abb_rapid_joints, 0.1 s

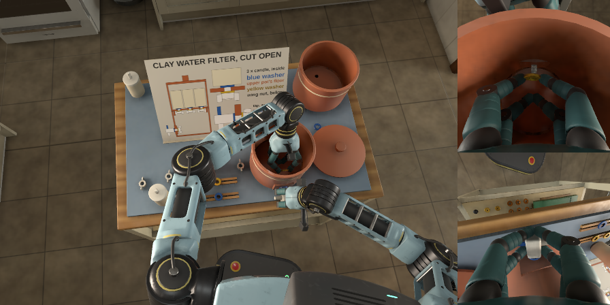R joints 35 26 -69 112 -139 81 150, 359 15 886, 11 29 -95, -24 93 26, 0, tips 19 -5 130, 19 8 131, -19 18 131, -19 -18 131. L joints 64 13 -76 60 88 -96 -27, 454 45 918, -43 -13 -89, -31 95 1, 18, tips 18 15 130, 19 -20 131, -19 -6 131, -19 4 131. Torso joints 789. Base. Camera 122 144 1941, 31 7 -95, 20 -98 0
T_ROB_R: MoveAbsJ [34.6,26.4,-69.3,112.5,-139.2,80.5,149.6], vmax, fine, tool0;
T_ROB_R: g_MoveTo 0.0;
T_ROB_R: Set_thumb [18.6,-5.3,130.3];
T_ROB_R: Set_index [18.6,7.7,130.7];
T_ROB_R: Set_middle [-18.6,18.3,131.4];
T_ROB_R: Set_ring [-18.6,-18.0,131.1];
T_ROB_L: MoveAbsJ [63.9,12.7,-76.4,59.8,87.9,-96.2,-26.6], vmax, fine, tool0;
T_ROB_L: g_MoveTo 18.4;
T_ROB_L: Set_thumb [18.5,15.1,130.1];
T_ROB_L: Set_index [18.6,-19.6,130.5];
T_ROB_L: Set_middle [-18.6,-6.2,131.0];
T_ROB_L: Set_ring [-18.6,4.2,130.9];
Set_torso [789.2];
Set_base [0.0,0.0,0.0];

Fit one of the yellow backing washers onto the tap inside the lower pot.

T_ROB_R: Set_thumb [18.6,-3.6,129.1];
T_ROB_R: Set_index [18.6,4.8,129.2];
T_ROB_R: Set_middle [-18.6,12.2,129.7];
T_ROB_R: Set_ring [-18.6,-12.8,129.7];
T_ROB_L: MoveAbsJ [61.3,10.5,-77.5,54.6,85.7,-92.6,-30.4], vmax, fine, tool0;
T_ROB_L: g_MoveTo 3.5;
T_ROB_L: Set_thumb [18.5,4.9,126.0];
T_ROB_L: Set_index [18.6,-0.9,123.1];
T_ROB_L: Set_middle [-18.6,12.1,120.5];
T_ROB_L: Set_ring [-18.6,-14.4,119.8];
